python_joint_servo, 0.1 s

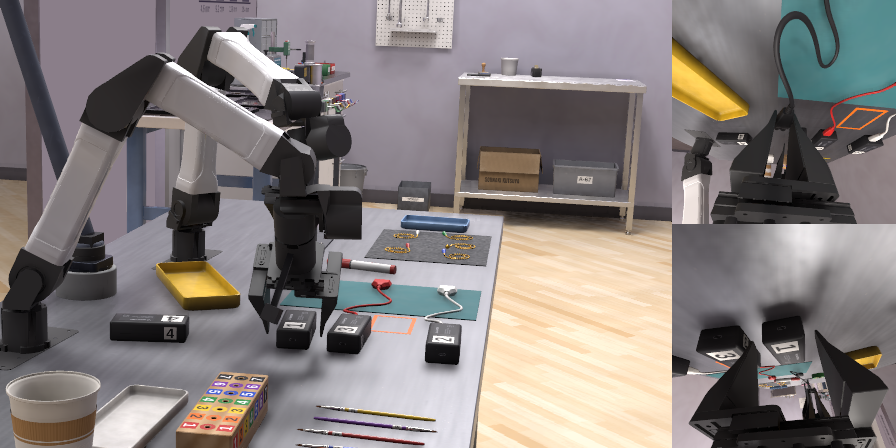R joints 14 25 95 58 60 -87, 414 -164 30, -10 50 -86, -98 -19 0, 75. L joints 32 7 107 52 69 -57, 333 101 80, 1 -42 -91, 100 -2 2, 19. Camera 860 -1656 484, -25 95 -19, 97 26 3
right.servo_j([0.240, 0.433, 1.664, 1.018, 1.040, -1.512])
right.gripper.move(0.075)
left.servo_j([0.556, 0.116, 1.863, 0.915, 1.213, -0.997])
left.gripper.move(0.019)

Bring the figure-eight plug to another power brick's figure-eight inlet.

right.servo_j([0.247, 0.358, 1.658, 1.060, 1.067, -1.433])
left.gripper.move(0.009)
